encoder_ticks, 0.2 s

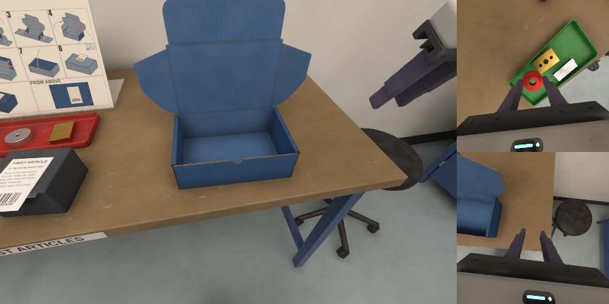R joints 145 71 -117 117 -81 87 -138, 447 -335 171, 42 1 -91, 3 -100 0, 40. L joints 112 70 -100 36 86 -101 -65, 399 712 74, 1 1 -100, -49 -87 -1, 55. Torso joints 204. Base. Head -6 46. Camera 150 -9 374, 69 -7 -72, -10 -99 0
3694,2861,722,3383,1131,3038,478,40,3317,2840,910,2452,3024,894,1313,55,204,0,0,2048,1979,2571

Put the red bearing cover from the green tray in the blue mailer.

3694,2862,722,3382,1131,3038,477,40,3359,2894,907,2638,3025,852,1465,45,204,0,0,2048,1978,2571
